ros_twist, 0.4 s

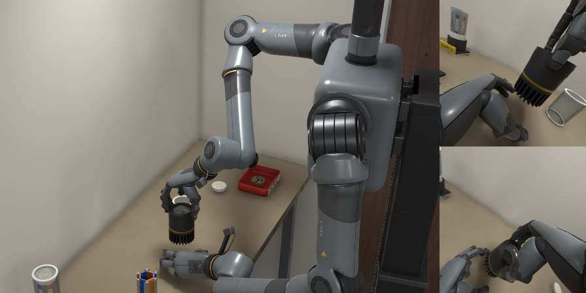R 454 -3 162, -1 2 -100, 97 -24 -2, 59, tips 18 9 124, 27 84 125, 6 85 125, -14 43 56. L 440 17 32, 37 -78 -51, -90 -43 0, 81, tips 17 2 123, 28 -96 125, 6 -95 124, -13 -40 66. Camera 0 1388 1198, 22 -84 -50, -96 -26 3

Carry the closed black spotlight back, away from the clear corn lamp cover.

right_twist: {linear: {x: 0.036, y: -0.145, z: 0.109}, angular: {x: 0.01, y: 0.00, z: -0.43}}
right_gripper: {position: 0.044}
right_thumb: {thumb_x: 0.000, thumb_y: 0.000, thumb_z: 0.000}
right_index: {index_x: 0.003, index_y: 0.004, index_z: 0.001}
right_middle: {middle_x: 0.002, middle_y: 0.001, middle_z: -0.001}
right_ring: {ring_x: 0.000, ring_y: 0.000, ring_z: 0.000}
left_twist: {linear: {x: -0.046, y: 0.100, z: 0.085}, angular: {x: 0.00, y: 0.00, z: 0.00}}
left_gripper: {position: 0.080}
left_thumb: {thumb_x: 0.000, thumb_y: 0.000, thumb_z: 0.000}
left_index: {index_x: 0.000, index_y: 0.000, index_z: 0.000}
left_middle: {middle_x: 0.000, middle_y: 0.000, middle_z: 0.000}
left_ring: {ring_x: 0.000, ring_y: 0.000, ring_z: 0.000}
